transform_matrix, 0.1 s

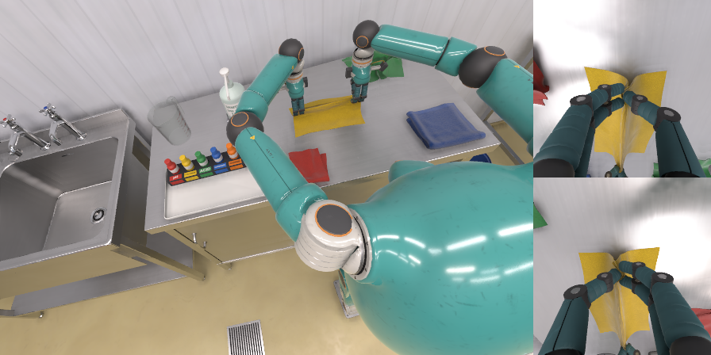R 558 -40 965, 0 1 -100, -100 8 0, 0, tips 0 -10 145, 12 3 146, -12 3 146. L 572 172 966, 0 -1 -100, 100 -6 0, 0, tips 0 10 145, 12 -5 147, -12 -4 146. Base. Camera -114 290 1665, 53 6 -85, -18 -97 -18
right matrix: -0.077 -0.997 -0.002 0.558 -0.997 0.077 0.006 -0.040 -0.006 0.002 -1.000 0.965; gripper: 0.000; thumb: 0.000 -0.010 0.145; index: 0.012 0.003 0.146; middle: -0.012 0.003 0.146
left matrix: 0.065 0.998 0.000 0.572 0.998 -0.065 -0.005 0.172 -0.005 0.000 -1.000 0.966; gripper: 0.000; thumb: 0.000 0.010 0.145; index: 0.012 -0.005 0.147; middle: -0.012 -0.004 0.146
base: 0.000 0.000 0.000

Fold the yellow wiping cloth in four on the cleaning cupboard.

right matrix: -0.060 -0.998 0.006 0.557 -0.998 0.060 0.003 -0.042 -0.003 -0.006 -1.000 0.989; gripper: 0.001; thumb: 0.000 0.015 0.131; index: 0.012 -0.016 0.136; middle: -0.012 -0.016 0.136
left matrix: 0.047 0.999 0.011 0.568 0.999 -0.047 0.000 0.170 0.000 0.011 -1.000 0.990; thumb: 0.000 -0.016 0.130; index: 0.012 0.015 0.136; middle: -0.012 0.016 0.136
